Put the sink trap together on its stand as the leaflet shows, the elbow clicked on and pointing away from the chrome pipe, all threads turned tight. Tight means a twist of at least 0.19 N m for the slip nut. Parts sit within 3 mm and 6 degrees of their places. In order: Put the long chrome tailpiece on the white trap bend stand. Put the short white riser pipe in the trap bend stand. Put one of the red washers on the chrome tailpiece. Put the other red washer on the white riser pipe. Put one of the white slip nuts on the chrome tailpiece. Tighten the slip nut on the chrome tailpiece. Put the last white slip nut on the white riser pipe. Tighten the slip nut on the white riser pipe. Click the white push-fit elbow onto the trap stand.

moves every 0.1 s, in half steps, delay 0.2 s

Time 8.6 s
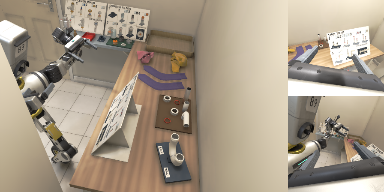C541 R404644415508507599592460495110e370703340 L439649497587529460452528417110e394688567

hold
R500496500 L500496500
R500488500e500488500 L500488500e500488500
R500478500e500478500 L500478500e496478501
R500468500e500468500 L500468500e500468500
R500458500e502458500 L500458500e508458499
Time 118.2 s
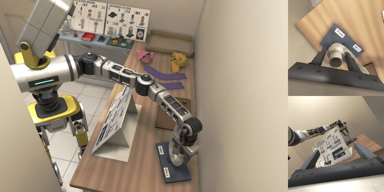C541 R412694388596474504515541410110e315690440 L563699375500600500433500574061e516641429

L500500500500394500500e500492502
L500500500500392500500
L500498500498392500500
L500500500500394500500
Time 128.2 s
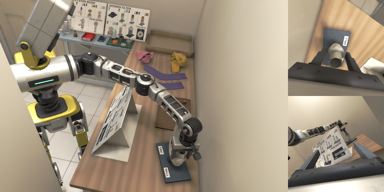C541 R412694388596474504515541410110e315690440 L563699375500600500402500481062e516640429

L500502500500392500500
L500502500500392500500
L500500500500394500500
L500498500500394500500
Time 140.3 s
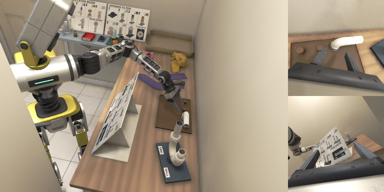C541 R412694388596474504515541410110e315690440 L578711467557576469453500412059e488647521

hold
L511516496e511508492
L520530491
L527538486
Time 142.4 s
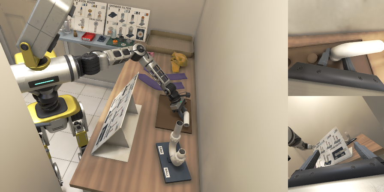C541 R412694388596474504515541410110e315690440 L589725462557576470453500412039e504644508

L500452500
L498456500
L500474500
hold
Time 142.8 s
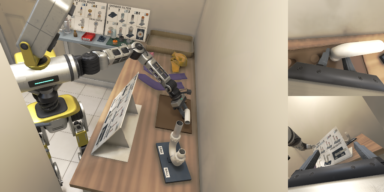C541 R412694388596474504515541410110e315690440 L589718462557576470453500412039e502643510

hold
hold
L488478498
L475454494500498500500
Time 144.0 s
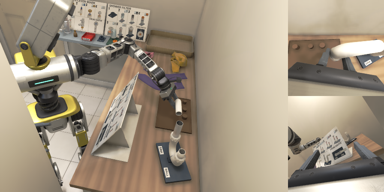C541 R412694388596474504515541410110e315690440 L566690450560575474460501408039e489642521

L443472414500488500500
L450478409498488500500
L459484404498488500500
L468490400500488500500
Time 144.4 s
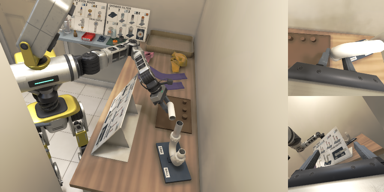C541 R412694388596474504515541410110e315690440 L551682430563575480470500405039e500641512

L478494397500490500500
L486496396500490500500
L497498396500492500500
L507500396498494500500e535484386
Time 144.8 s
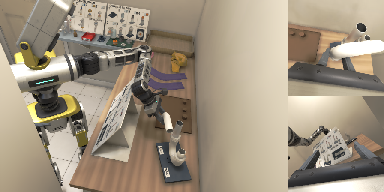C541 R412694388596474504515541410110e315690440 L545681411565575485478500403039e513638494

L516500399498494500500
L523496408498496500500
L523496431
L520496455500500500500
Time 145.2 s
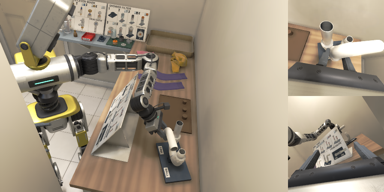C541 R412694388596474504515541410110e315690440 L547681388565575489483499401039e522635468

L511498480
L503500494498500500500
hold
hold
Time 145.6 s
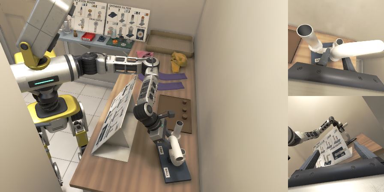C541 R412694388596474504515541410110e315690440 L550680379565575489484499401039e522634457

L523500494
L547502485
L560502479
L560504479
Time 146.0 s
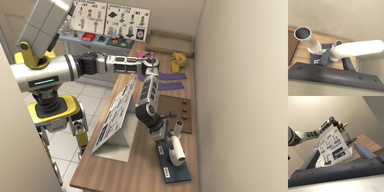C541 R412694388596474504515541410110e315690440 L554680378565575489484499401039e522634457

L541510486
L519514493500500498500
L507510497
hold
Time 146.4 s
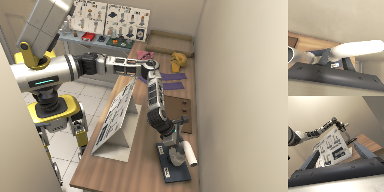C541 R412694388596474504515541410110e315690440 L564682375565575489484499401039e522635453

hold
hold
L498502502
L498506502
hold
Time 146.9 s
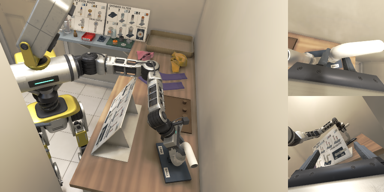C541 R412694388596474504515541410110e315690440 L565683374566575489484499401039e522636452

hold
hold
L500502500
L502506498e499494494
L502510498
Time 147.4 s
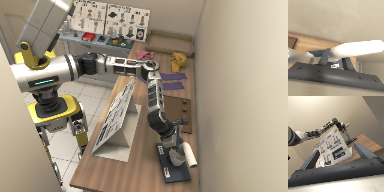C541 R412694388596474504515541410110e315690440 L564684375566575489484499401039e522636452

L500512500
L500516502
L500520500
L500516500
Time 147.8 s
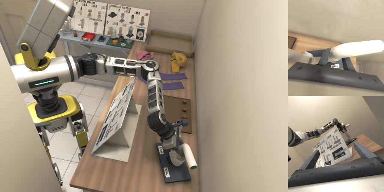C541 R412694388596474504515541410110e315691440 L565686374566575489484499401039e522636452

L498512500
hold
L500502500
hold
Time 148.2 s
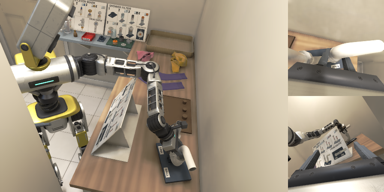C541 R412694388596474504515541410110e315691440 L565690374566575489484499401039e522637452

hold
L500506500
L500510500
L500512500
L500516500
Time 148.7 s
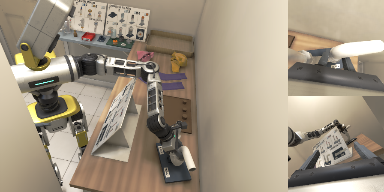C541 R412694388596474504515541410110e315691440 L565690374566575489484499401039e522637451

L500522500
L500526500
L500532500
L500534500
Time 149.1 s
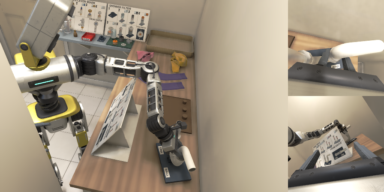C541 R411694388596474504515541410110e315691440 L565690374566574489484499401039e522638451

L500536500
L500534500
L500528500
L500520500
L500512500
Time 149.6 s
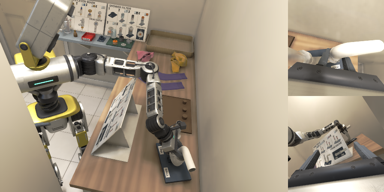C541 R411694388596474504515541410110e315691440 L565691374567573489484499401039e522638451

L500504500
L500500500
L500498500
L500496500
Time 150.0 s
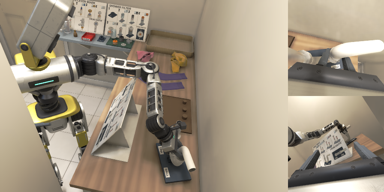C541 R412694388596474504515541410110e315691440 L565691374567574489484499401039e522638451

L500494500
L500492500
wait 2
L500498500
L500502500500498500516
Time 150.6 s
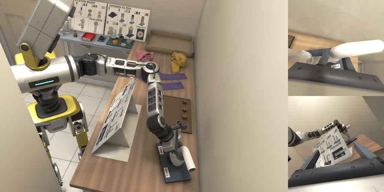C541 R412694387597474504515541410110e315691440 L565691374566575489484499401039e522638452

hold
hold
hold
L496500501
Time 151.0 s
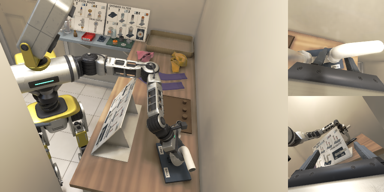C541 R412694388596474504515541410110e315691440 L565690374566574489484499401055e522638451

L486486502
L473470504
L465460506
L460454508
L453444513
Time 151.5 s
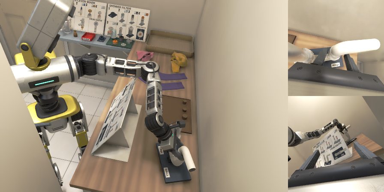C541 R412694388596474504515541410110e315691440 L562687375566575489484499401055e522637452

L448434518e499474516
L446428524e499470520
L443426527
L443426525
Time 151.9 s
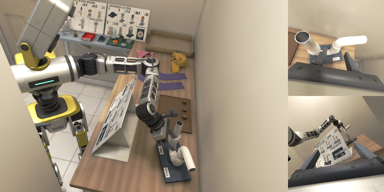C541 R412694388596474504515541410110e315690440 L551675378566574489484499401055e522633456

L448430522
L459448518
L474466512
L487484506
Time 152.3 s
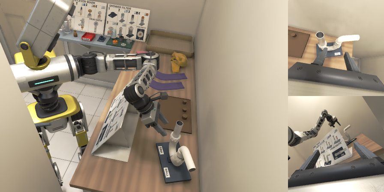C541 R412694388596474504515541410110e315690440 L538657384566574489484499401055e521626459

hold
hold
hold
hold
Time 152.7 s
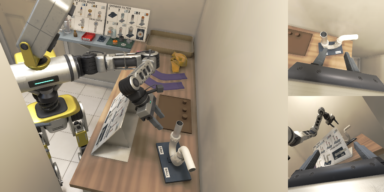C541 R412694388596474504515541410110e315690440 L535654386566575489485499401055e521626459

hold
hold
hold
hold
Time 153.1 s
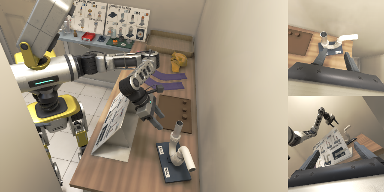C541 R412694388596474504515541410110e315690440 L535654385566575489485499401055e521626459

hold
hold
